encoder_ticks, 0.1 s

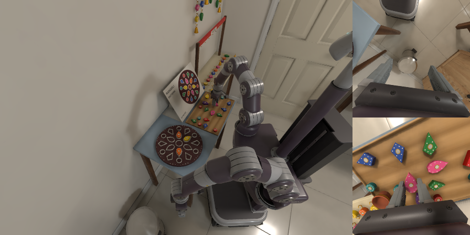R joints 75 26 37 89 0 27 -33, 158 -565 52, 0 -1 -100, 67 74 -1, 32. L joints 1 30 12 100 0 38 -1, 466 194 134, 0 0 -100, 0 100 0, 94. Torso joints 655. Base. Camera 455 405 1030, 2 -65 -76, -100 2 -5
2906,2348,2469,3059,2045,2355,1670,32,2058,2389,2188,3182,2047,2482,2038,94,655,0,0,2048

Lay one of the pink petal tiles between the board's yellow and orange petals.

2868,2290,2478,3113,2055,2354,1690,1,2059,2389,2188,3182,2048,2482,2038,94,655,0,0,2048
